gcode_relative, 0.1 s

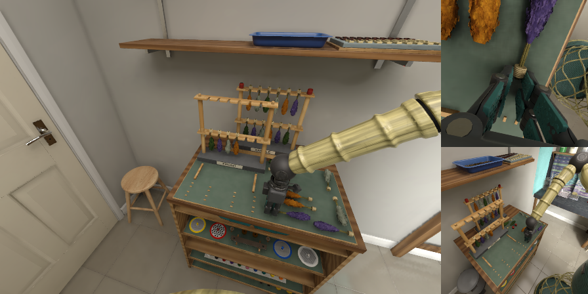R 577 -96 29, 0 0 -100, -100 7 0, 16. Camera 135 18 647, 78 17 -60, 21 -98 0

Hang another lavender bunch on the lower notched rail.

G91 G1 X-0.1 Y0.7 Z8.9 A0.0 B0.1 C-0.5 S14.0
